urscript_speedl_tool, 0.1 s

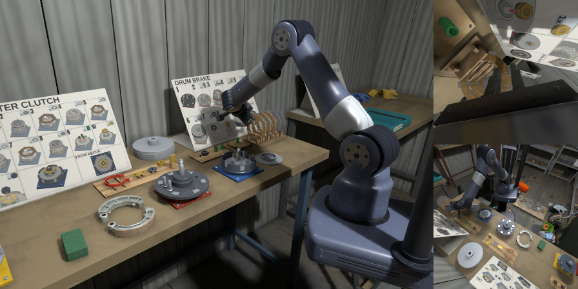R 139 421 1280, 37 56 74, -57 -50 66, 22. Base. Camera 517, 0 39 92, 100 -1 0

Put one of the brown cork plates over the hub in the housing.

speedl(in_tool([-0.096, 0.061, -0.083, 0.03, 0.05, 0.00]), a=5)
rq_move(255)
set_base([0.000, 0.000, 0.00])
